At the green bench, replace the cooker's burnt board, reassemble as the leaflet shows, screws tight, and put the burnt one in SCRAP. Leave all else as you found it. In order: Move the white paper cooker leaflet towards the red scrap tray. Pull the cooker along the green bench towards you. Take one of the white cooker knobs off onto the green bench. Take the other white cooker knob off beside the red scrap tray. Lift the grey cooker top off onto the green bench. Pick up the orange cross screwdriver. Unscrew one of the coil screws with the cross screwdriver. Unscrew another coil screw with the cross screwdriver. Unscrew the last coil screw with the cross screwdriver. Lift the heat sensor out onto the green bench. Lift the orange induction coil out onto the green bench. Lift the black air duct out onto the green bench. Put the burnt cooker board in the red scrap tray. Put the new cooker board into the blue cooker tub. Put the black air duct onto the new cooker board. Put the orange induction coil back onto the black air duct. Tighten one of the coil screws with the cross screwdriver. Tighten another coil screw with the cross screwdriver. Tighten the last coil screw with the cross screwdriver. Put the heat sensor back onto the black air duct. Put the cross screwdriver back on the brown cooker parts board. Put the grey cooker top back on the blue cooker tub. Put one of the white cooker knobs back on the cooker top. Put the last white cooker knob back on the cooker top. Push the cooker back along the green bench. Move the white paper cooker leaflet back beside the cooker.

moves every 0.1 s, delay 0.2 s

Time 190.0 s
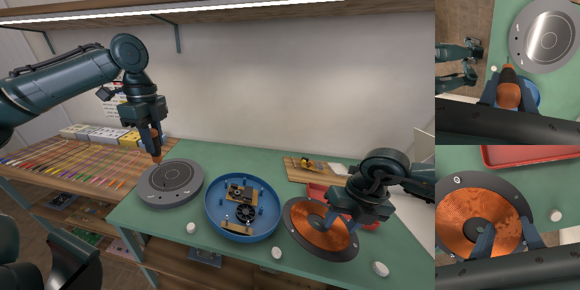C531 R585605307500600501597500476045e626543243 L456553333501600500524500597029e392525302

R499529500
R499513500
hold
R500501500500500501511
hold
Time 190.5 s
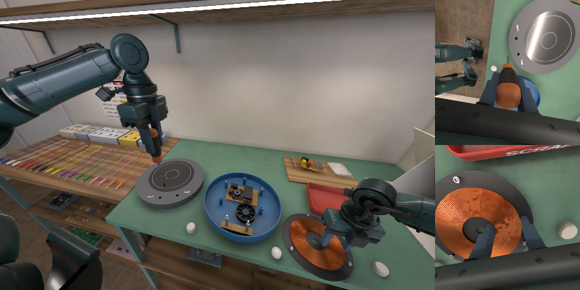C531 R585620306500600501597500476045e625549244 L456553333501600500524500597029e392525302

R500500499500500500500
hold
hold
hold
R500480501
R500460501500500500492
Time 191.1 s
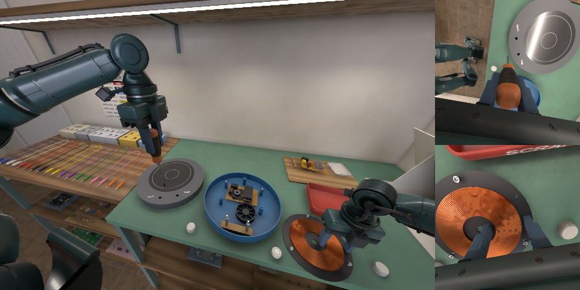C531 R586620306500600501597500476056e626549243 L456553333501600500524500597029e392525302

R496451504
R489458509
R472473522e485486530
R458489533e474491546
R449497539500501500500
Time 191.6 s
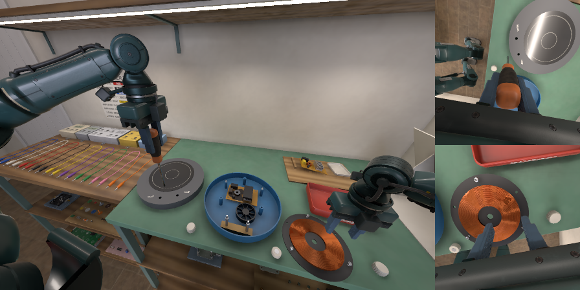C531 R583602308500600502597500476048e625543244 L456553333501600500524500597029e392525303

R448500539
R448501539500501500500
R448501540500501500500
R449500540
R448500540
